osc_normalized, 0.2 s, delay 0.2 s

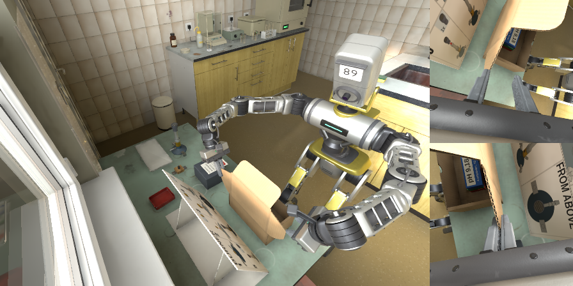R 573 -193 163, 2 44 -90, 100 -5 0, 2. L 577 157 219, -18 -53 -83, -96 -9 27, 39. Base. Camera 962 297 831, -46 -62 -63, -78 62 -4

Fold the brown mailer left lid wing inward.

[0.000, 0.000, 0.000, 0.000, 0.000, 0.000, 1.00, 0.017, -0.048, -0.118, 0.028, -0.087, -0.067, 0.29, 0.000, 0.000, 0.000]
